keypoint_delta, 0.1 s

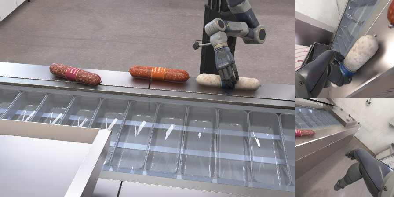R -236 664 1901, 1 99 -16, -98 -3 -19, 96, tips 15 -12 123, 21 106 124, 4 106 125, -13 107 122, -28 104 102. L 339 878 1390, 42 89 -17, 19 10 98, 52, tips 15 -15 124, 21 -81 125, 4 -82 125, -13 -77 122, -28 -79 109. Camera 1811, 0 57 82, 100 1 0

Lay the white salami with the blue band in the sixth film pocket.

R500500500500500500500500500 L500500500497498484503501515t504459487i499522496m500511497r500504499l500499500
